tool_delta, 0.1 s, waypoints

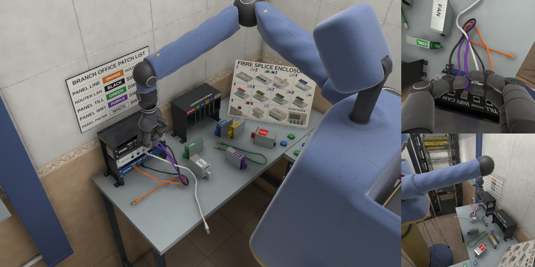R -190 1013 1061, 1 100 6, -57 6 -82, 0, tips 0 -12 157, 15 9 159, -15 13 159. Base. Camera 1205, 0 67 74, 100 -1 0

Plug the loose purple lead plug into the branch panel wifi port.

R499500499499499499499t500512493i500492495m500487494 B500500500
